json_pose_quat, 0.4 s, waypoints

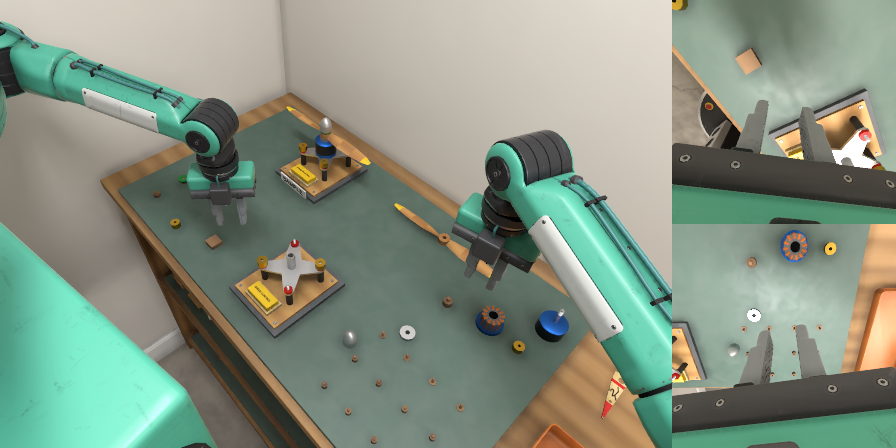R 563 -237 216, -1 0 -100, -2 -100 0, 25. L 473 214 116, 0 -1 -100, 65 -76 1, 33. Base. Camera 109 -305 769, 54 40 -74, 61 -79 1
{"right": {"position": [0.563, -0.237, 0.216], "rotation": [0.001, 1.000, -0.012, -0.003], "gripper": 0.025}, "left": {"position": [0.473, 0.214, 0.116], "rotation": [0.003, 0.937, 0.349, -0.001], "gripper": 0.033}, "base": [0.000, 0.000, 0.000]}

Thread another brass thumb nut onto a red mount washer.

{"right": {"position": [0.563, -0.238, 0.216], "rotation": [0.002, 1.000, -0.012, -0.002]}, "left": {"position": [0.460, 0.280, 0.096], "rotation": [-0.003, 0.756, 0.655, -0.001]}}
